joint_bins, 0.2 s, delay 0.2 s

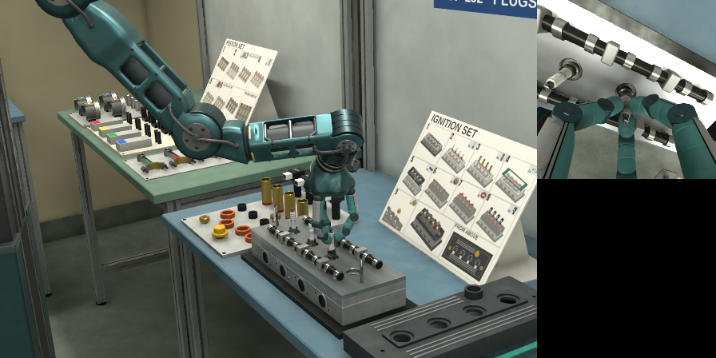R joints 15 32 64 38 -111 72, 524 -50 114, 0 0 -100, 21 -98 0, 9, tips 0 -13 152, 10 6 151, -12 7 152. Torso joints 845. Base. Camera 180 -1392 715, 16 93 -33, 98 -18 -6

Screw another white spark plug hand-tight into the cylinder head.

126 109 160 114 173 205 0 128 133 125 122 124 124 134 124 123 128 128 128 128
